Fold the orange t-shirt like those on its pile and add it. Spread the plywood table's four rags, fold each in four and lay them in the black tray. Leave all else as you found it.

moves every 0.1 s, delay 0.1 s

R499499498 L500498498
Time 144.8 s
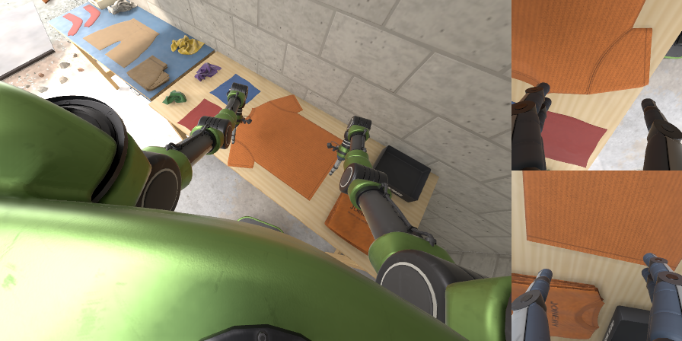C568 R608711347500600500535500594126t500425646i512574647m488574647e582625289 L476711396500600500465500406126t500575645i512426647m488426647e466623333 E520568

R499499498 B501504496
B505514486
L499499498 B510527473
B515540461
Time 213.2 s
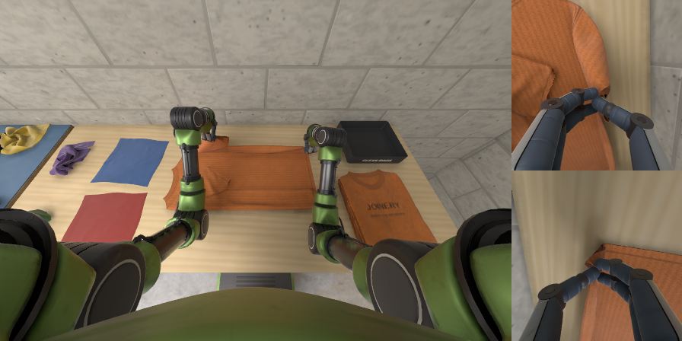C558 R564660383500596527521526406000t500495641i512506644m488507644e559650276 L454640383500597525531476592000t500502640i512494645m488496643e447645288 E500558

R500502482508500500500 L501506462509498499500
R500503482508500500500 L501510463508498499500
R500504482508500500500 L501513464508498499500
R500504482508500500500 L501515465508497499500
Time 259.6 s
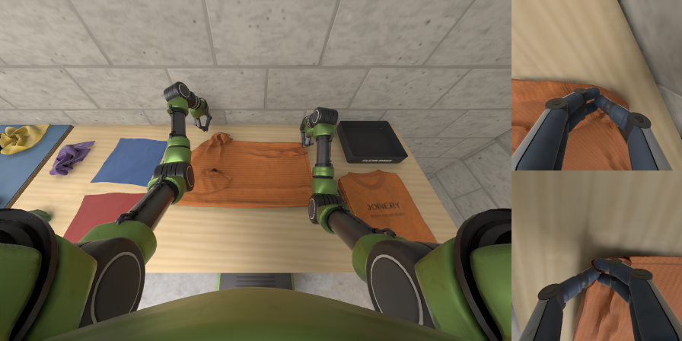C558 R564668397500600500520500402000t500495641i512506644m488507644e561639297 L437658415500600500564500577000t500505645i512495647m488495647e436620318 E500558

L509500494504504501500t500506500i500494500m500494500
L512501492505505501500t500505500i500496500m500496500
L514501491506506501500t500509500i500491500m500491500
L514501491507507501500t500504500i500496500m500496500
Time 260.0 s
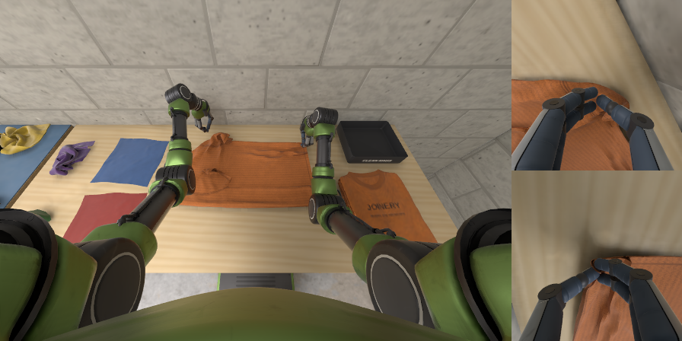C558 R564668396500600500520500402000t500495641i512506644m488507644e561639297 L439658414500600503567498575000t500509645i512492646m488492646e437623315 E500558

L514502491507507501500t500508500i500491500m500492500
L514502490507507501500t500504500i500496500m500496500
L514502490507507501500t500508500i500492500m500492500
L515502490507507501500t500504500i500496500m500496500
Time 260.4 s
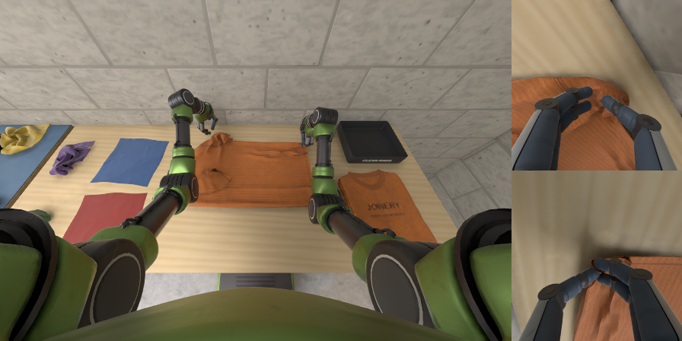C558 R564668397500600500520500402000t500495641i512506644m488507644e561639297 L443659412499599510572493569015t500517645i512485646m488485646e439628311 E500558

L515501491507507501500t500507500i500493500m500493500
L515501491507507501500t500504500i500496500m500496500
L514502491507507501500t500506500i500493500m500493500
L514501491507507501500i500496500m500496500
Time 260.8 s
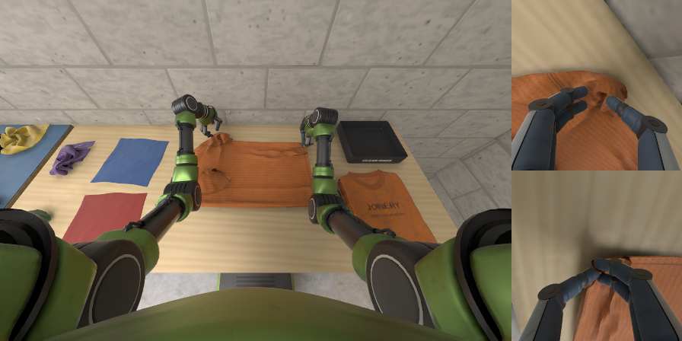C558 R564668397500600500520500402000t500495641i512506644m488507644e561639297 L448659409499598518577489563028t500523645i512478647m488478646e441633306 E500558

L512502492506506501500t500504500i500495500m500495500
L510501494505505500500
L506501495503503500500t500502500
hold
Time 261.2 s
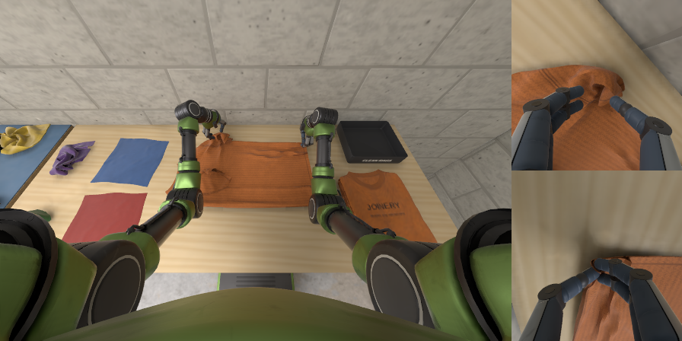C558 R564668397500600500520500402000t500495641i512506644m488507644e561639297 L452660407500597525581486556038t500528645i512473647m488473647e442636301 E500558

L501499498
hold
hold
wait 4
L502500501498503500500
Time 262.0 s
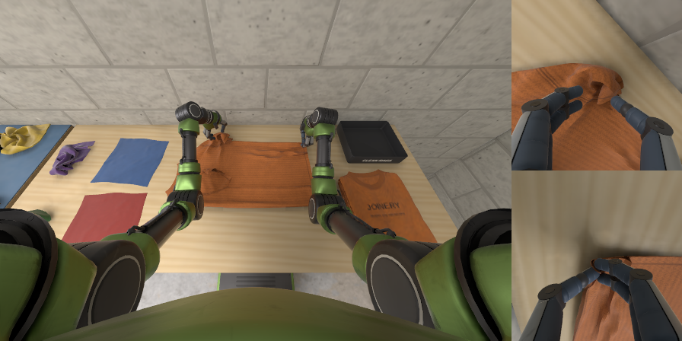C558 R564668397500600500520500402000t500495641i512506644m488507644e561639297 L452660407500597526582485555040t500529645i512472647m488472647e442637301 E500558

L504502503495505499500i500501500
L507505506491509498500t500496499i500503499m500503499
L510507509488512497500t500499500i500501500m500501500
L511508509487515497500t500497500i500503500m500503500
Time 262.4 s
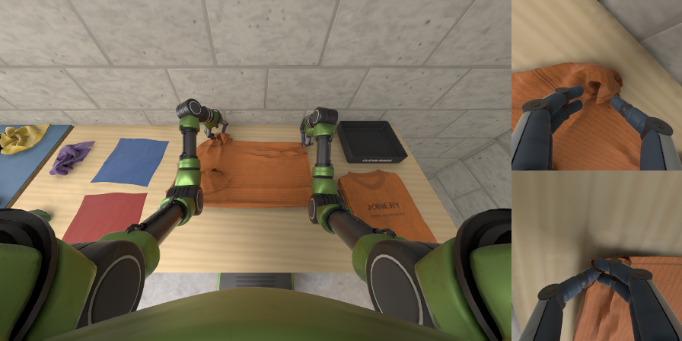C558 R564668397500600500520500402000t500495641i512506644m488507644e561639297 L454661408502598520585487551037t500527645i512474646m488473646e442635304 E500558

L510508509486516497500t500501501i500500501m500500501
L509509507486516496500
L507509505486515496500t500501500i500499500m500499500
L505513503490511497500
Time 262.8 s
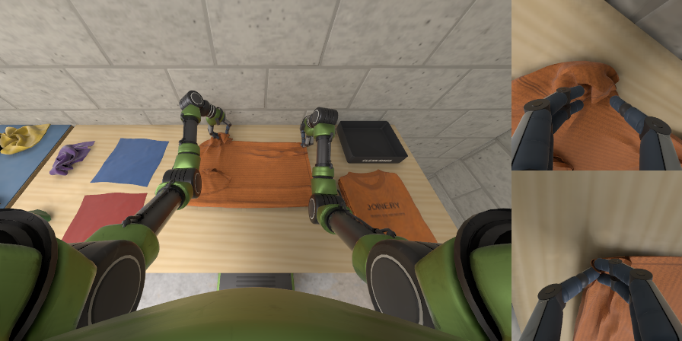C558 R564668397500600500520500402000t500495641i512506644m488507644e561639297 L457665411509600502593491536037t500528646i512474647m488474647e441621317 E500558

L504517502
L504518500
L503515500
L501510499
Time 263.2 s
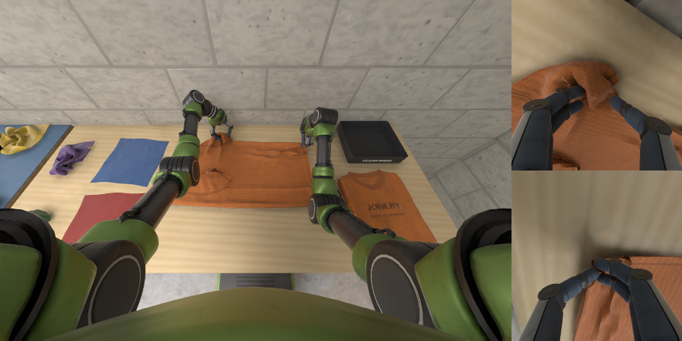C558 R564668396500600500520500402000t500495641i512506644m488507644e561639297 L459670411510599496595492531037t500528645i512474647m488473647e441616321 E500558

hold
hold
hold
hold
hold
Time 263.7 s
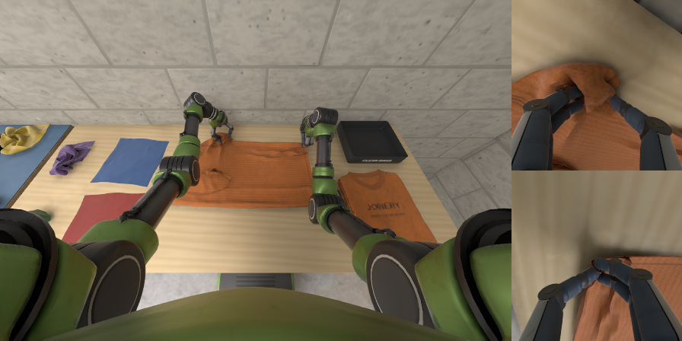C558 R564668396500600500520500402000t500495641i512506644m488507644e561639297 L459672412510599497595492531037t500528645i512474647m488473647e441616321 E500558

Lt500497499i500503499m500503499
Lt500489497i500509498m500509498
Lt500482494i500514496m500514496
Lt500483494i500514496m500513496
Lt500485494i500513496m500513496
L501499498t500495499i500506499m500506499
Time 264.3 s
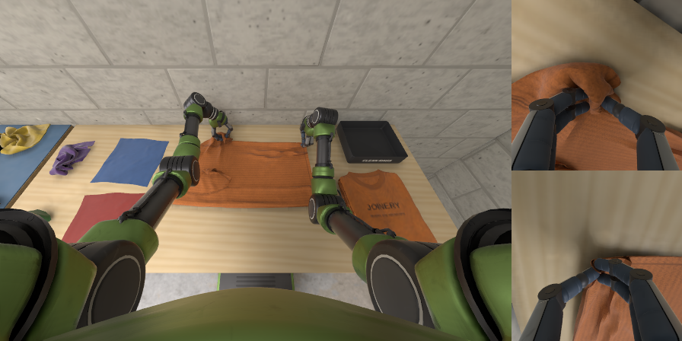C558 R564668396500600500520500402000t500495641i512506644m488507644e561639297 L459672412510599497595492531010t500512640i512485643m488485643e441616321 E500558

Lt500500502i500502501m500502501
Lt500504504i500499502m500498502
Lt500505503i500498502m500497502
L500500499t500504503i500498502m500498502
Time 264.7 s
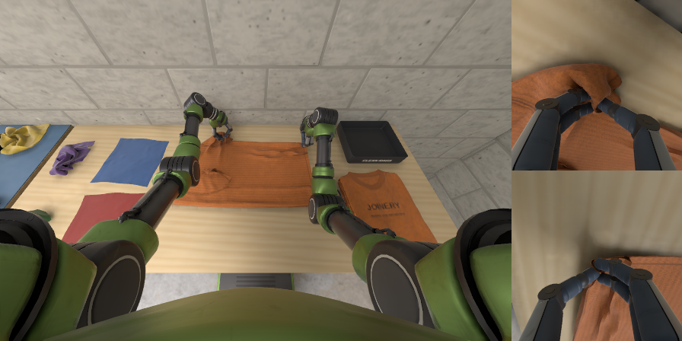C558 R564668396500600500520500402000t500495641i512506644m488507644e561639297 L459672411510599497595492531001t500508641i512490643m488490643e441616321 E500558

Lt500503502i500498502m500498502
Lt500498500i500501500m500501500
Lt500493497i500506498m500506498
L501499498t500491497i500507498m500507498
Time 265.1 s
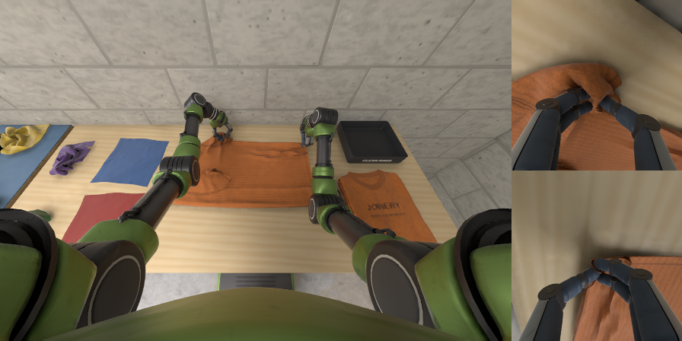C558 R564668396500600500520500402000t500495641i512506644m488507644e561639297 L459672412510599497595492531007t500512643i512488645m488488645e441616321 E500558

Lt500487494i500511496m500511496
Lt500487494i500512495m500511496
Lt500486493i500513494m500512495
Lt500486493i500513494m500512495
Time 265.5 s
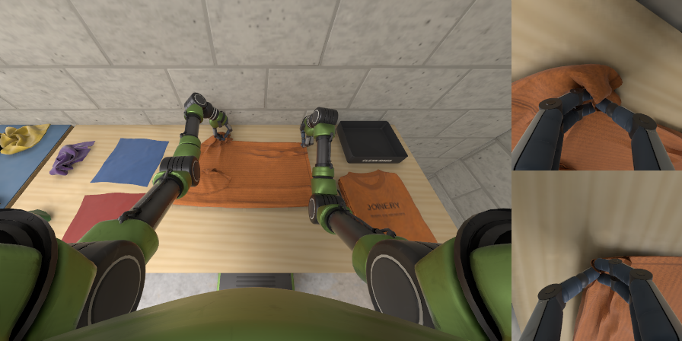C558 R564668396500600500520500402000t500495641i512506644m488507644e561639297 L459672411510599497595492531000t500505641i512492644m488493644e441616321 E500558

L500500499t500485492i500514494
Lm500513494
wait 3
L499496498501499501500
L498492497502498502500
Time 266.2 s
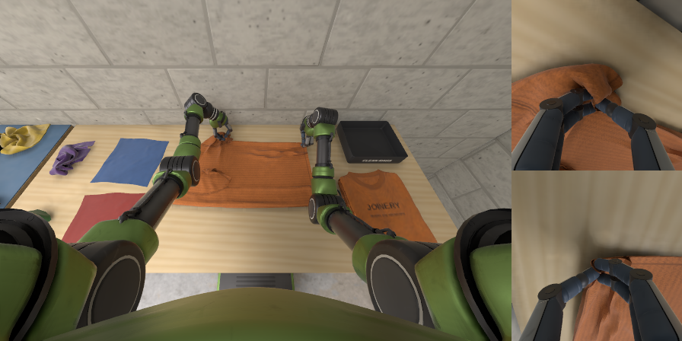C558 R564668396500600500520500402000t500495641i512506644m488507644e561639297 L459672412510599497595492531000t500505641i512493644m488494644e441616321 E500558

L495487496503496503500
L493482496505494505500
L492479496506493506500
L492479496506493506500
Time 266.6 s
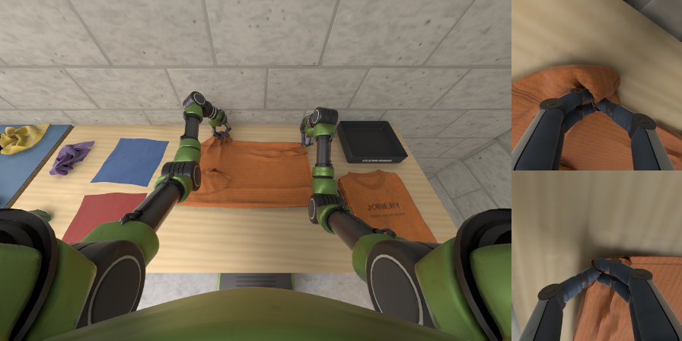C558 R564668396500600500520500402000t500495641i512506644m488507644e561639297 L457668411505600502593494536000t500505641i512493644m488494644e442621317 E500558

L493481496505494505500
L494485497504495504500
L496490498
hold
